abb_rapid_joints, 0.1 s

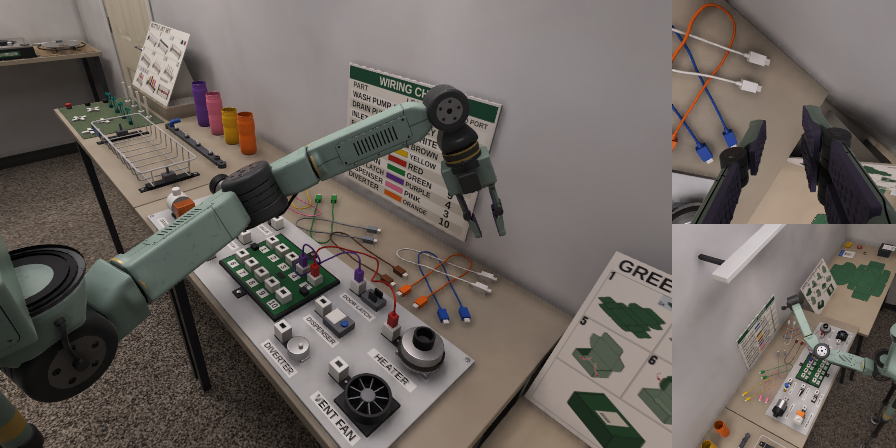R joints -17 97 64 58 90 88 -78, 907 -218 1031, 25 -42 -87, 51 -71 49, 30. Torso joints 618. Base. Camera 269 -472 1450, 56 60 -57, 74 -67 3
MoveAbsJ [-16.7,96.7,63.6,57.9,89.8,87.9,-78.0], vmax, fine, tool0;
g_MoveTo 30.2;
Set_torso [617.8];
Set_base [0.0,0.0,0.0];

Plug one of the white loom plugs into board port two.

MoveAbsJ [-14.5,93.0,64.5,51.8,87.9,87.6,-79.0], vmax, fine, tool0;
Set_base [-0.2,0.1,0.0];
